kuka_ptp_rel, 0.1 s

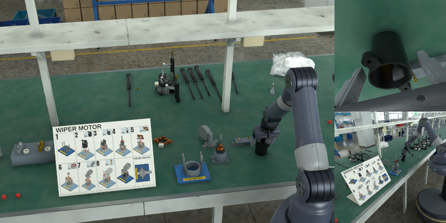R joints 51 45 93 1 22 -2, 390 -400 59, 22 -26 -94, 76 65 0, 85. Torso joints 505. Base. Camera -80 1131 1200, 47 -71 -53, -84 -54 -2

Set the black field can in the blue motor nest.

PTP_REL {A1 -0.01, A2 -0.03, A3 -0.04, A4 -0.03, A5 0.16, A6 0.02}
GRIP(45.0)
